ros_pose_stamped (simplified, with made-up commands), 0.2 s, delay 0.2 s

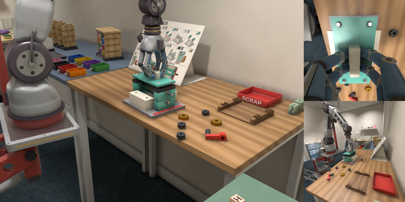R 719 -16 953, 1 -1 -100, 99 14 1, 13, tips 18 -14 145, 18 15 146, -18 14 146, -18 -15 145. Base. Camera 182 -938 1279, 46 80 -38, 87 -50 0
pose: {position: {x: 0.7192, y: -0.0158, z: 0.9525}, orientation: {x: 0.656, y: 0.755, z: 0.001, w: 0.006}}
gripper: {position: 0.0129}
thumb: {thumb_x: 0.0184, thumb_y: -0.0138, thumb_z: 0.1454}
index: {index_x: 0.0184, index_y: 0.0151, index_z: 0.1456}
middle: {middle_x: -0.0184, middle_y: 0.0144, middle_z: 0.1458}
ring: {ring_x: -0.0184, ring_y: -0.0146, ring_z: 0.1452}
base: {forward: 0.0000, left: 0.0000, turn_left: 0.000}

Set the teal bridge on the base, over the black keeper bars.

pose: {position: {x: 0.7195, y: -0.0158, z: 0.9435}, orientation: {x: 0.656, y: 0.755, z: 0.001, w: 0.006}}
gripper: {position: 0.0000}
thumb: {thumb_x: 0.0180, thumb_y: 0.0173, thumb_z: 0.1264}
index: {index_x: 0.0184, index_y: -0.0289, index_z: 0.1143}
middle: {middle_x: -0.0184, middle_y: -0.0305, middle_z: 0.1136}
ring: {ring_x: -0.0184, ring_y: 0.0281, ring_z: 0.1154}
